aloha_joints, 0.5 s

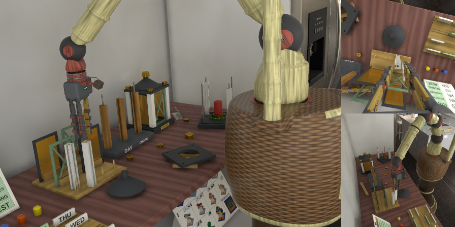R joints -29 31 27 79 0 42 13, 593 317 219, 1 0 -100, -29 96 0, 35. Torso joints 425. Base. Camera -476 1175 697, 60 -74 -31, -79 -61 -7
[-0.513, 0.548, 0.477, 1.379, -0.006, 0.730, 0.224, 0.26, 0.425, 0.000, 0.000, 0.000]

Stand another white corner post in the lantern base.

[-0.508, 0.660, 0.514, 1.327, 0.002, 0.631, 0.222, 0.26, 0.425, 0.000, 0.000, 0.000]
